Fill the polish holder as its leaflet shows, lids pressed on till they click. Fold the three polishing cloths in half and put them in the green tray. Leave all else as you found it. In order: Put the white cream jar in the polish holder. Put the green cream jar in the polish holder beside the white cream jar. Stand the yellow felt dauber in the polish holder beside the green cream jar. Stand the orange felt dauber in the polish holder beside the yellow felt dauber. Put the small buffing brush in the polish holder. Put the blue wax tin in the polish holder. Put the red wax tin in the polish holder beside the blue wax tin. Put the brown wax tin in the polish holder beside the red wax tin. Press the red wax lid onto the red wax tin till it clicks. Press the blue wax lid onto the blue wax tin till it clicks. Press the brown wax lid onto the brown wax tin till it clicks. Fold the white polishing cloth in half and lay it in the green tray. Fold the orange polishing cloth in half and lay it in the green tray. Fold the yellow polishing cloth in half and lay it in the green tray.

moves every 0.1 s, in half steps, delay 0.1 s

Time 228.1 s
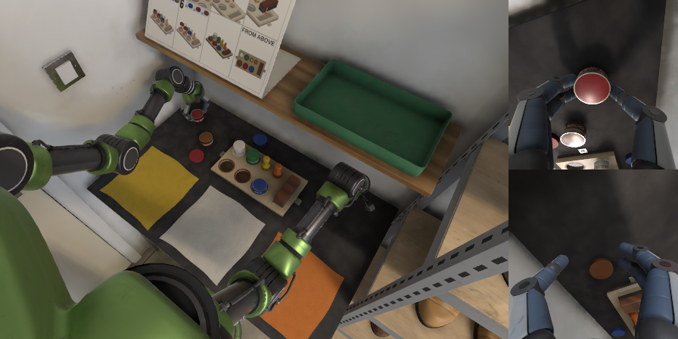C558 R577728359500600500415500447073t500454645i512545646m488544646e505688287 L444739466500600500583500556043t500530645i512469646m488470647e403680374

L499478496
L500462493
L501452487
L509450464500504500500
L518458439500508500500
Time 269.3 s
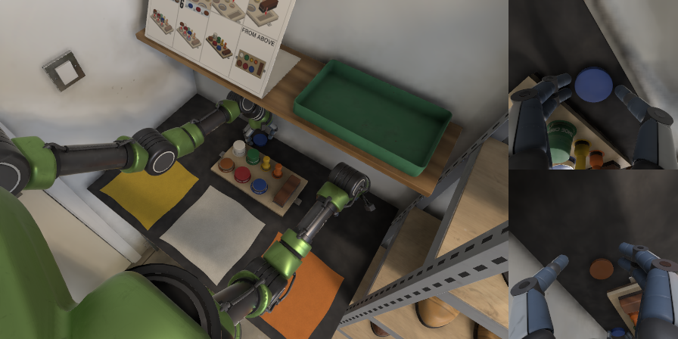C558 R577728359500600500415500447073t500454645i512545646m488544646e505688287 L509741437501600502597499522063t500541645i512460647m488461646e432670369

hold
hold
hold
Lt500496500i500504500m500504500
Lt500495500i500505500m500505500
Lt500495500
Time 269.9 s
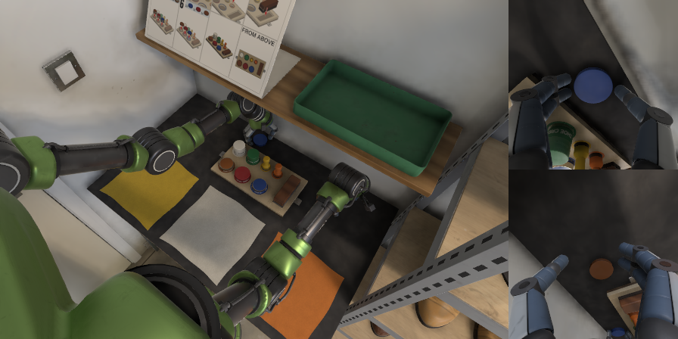C558 R577728359500600500415500447073t500454645i512545646m488544646e505688287 L509742437501600502597499522061t500540645i512461647m488461646e433669369

Lt500495500i500505500m500505500
Lt500495500i500505500m500505500
Lt500495500i500505500m500505500
Lt500495500i500505500m500505500
Lt500501500i500505500m500500501
Lt500498500i500502500m500502500
Lt500492498i500506499m500507499
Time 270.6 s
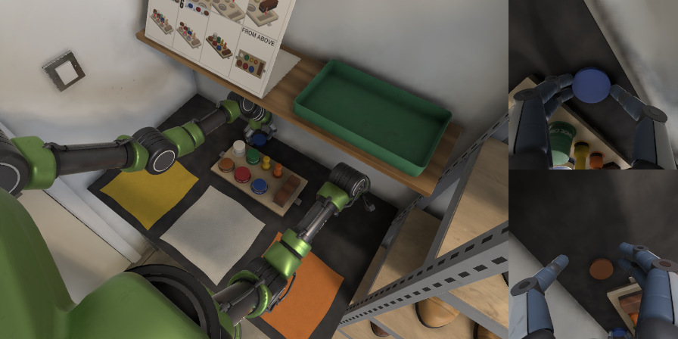C558 R577728359500600500415500447073t500454645i512545646m488544646e505688287 L509742437501600502597499522052t500534646i512464647m488464647e433669369

Lt500485496i500509498m500512498
Lt500484496i500511498m500513498
Li500513498m500514498
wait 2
L498498497
L498494497
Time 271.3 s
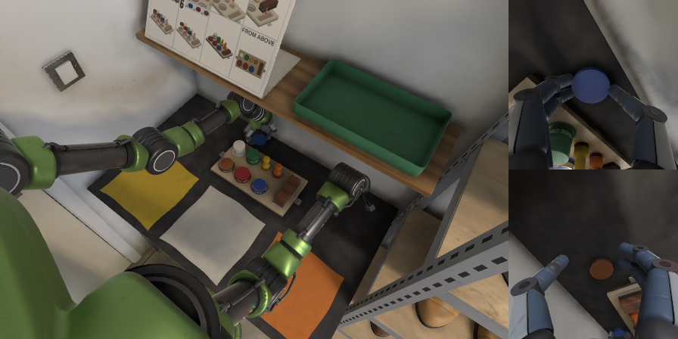C558 R577728359500600500415500447073t500454645i512545646m488544646e505688287 L509742437501600501597499522049t500531645i512464647m488465646e433669369

L498486497
L498478497
L495460496
L495444496
L495434496
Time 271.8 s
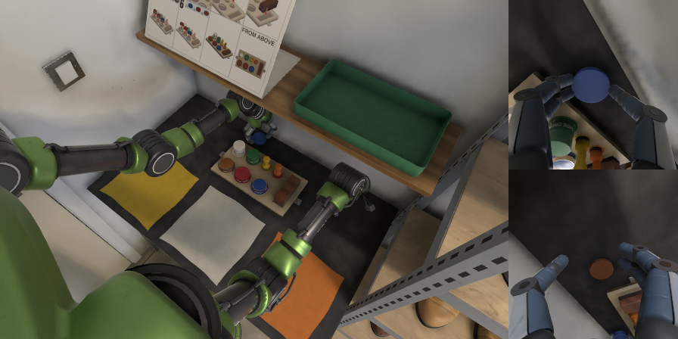C558 R577728359500600500415500447073t500454645i512545646m488544646e505688287 L508738436501600502597499522048t500531645i512464647m488465646e432671368

L495432493
L484440477
L470450457
L454468434
L443482418
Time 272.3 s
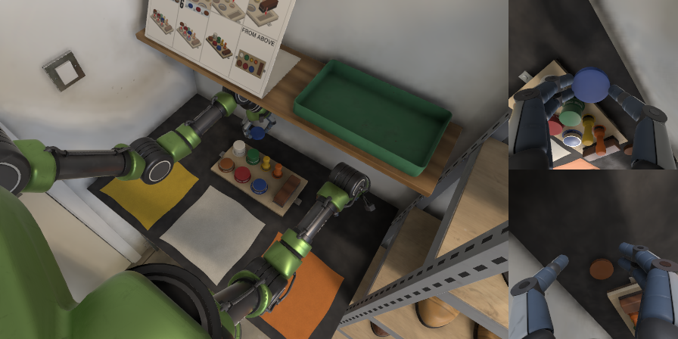C558 R577728359500600500415500447073t500454645i512545646m488544646e505688287 L506726432501600502597498522048t500531645i512464647m488465646e429675365

L434494409
L432498406
L431500404
L434498405
L443500403
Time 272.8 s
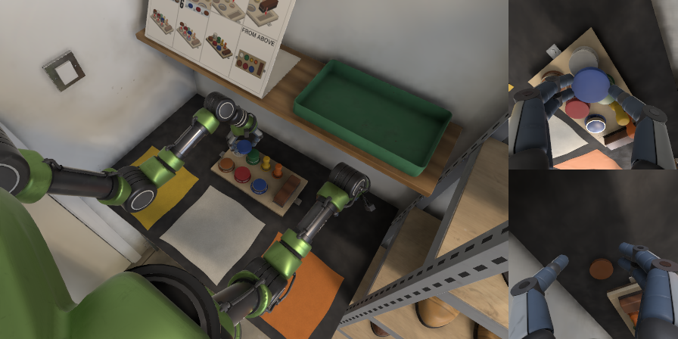C558 R577728359500600500415500447073t500454645i512545646m488544646e505688287 L493724414501600502597498522048t500531645i512464647m488465646e417688350

L460502404498502501500
L495506413
L532510424498504501500
L560514432498506501500
L572516435
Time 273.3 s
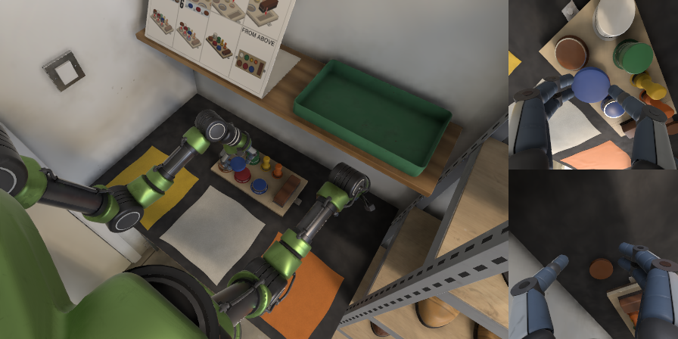C558 R577728359500600500415500447073t500454645i512545646m488544646e505688287 L490726396501600502598499521048t500531645i512464647m488465646e408695338

L575514436500506500500
L573512437
L558514450
L541516464499502498500
L527516479
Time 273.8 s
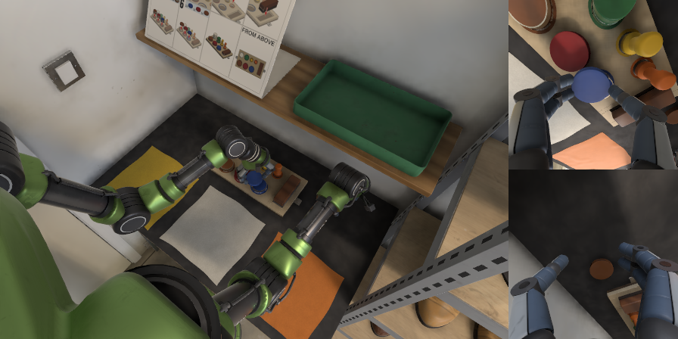C558 R577728359500600500415500447073t500454645i512545646m488544646e505688287 L504729384500600501598499518048t500531645i512464647m488465646e414693336

L518516487
L511514492
L507510495
hold
hold
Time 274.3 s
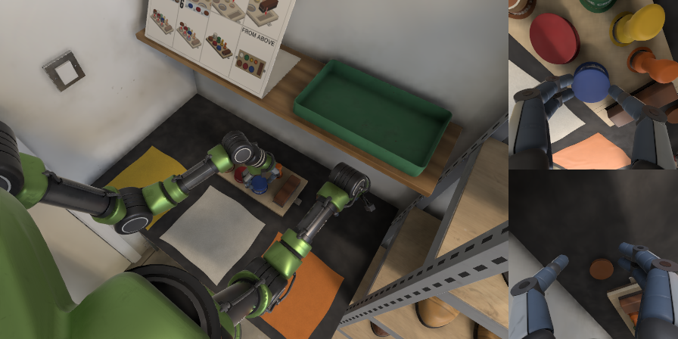C558 R577728359500600500415500447073t500454645i512545646m488544646e505688287 L508732382501600501598499518048t500531645i512464647m488465646e416693336

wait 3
L499502498
L499504498
L499506498
hold
L497504500
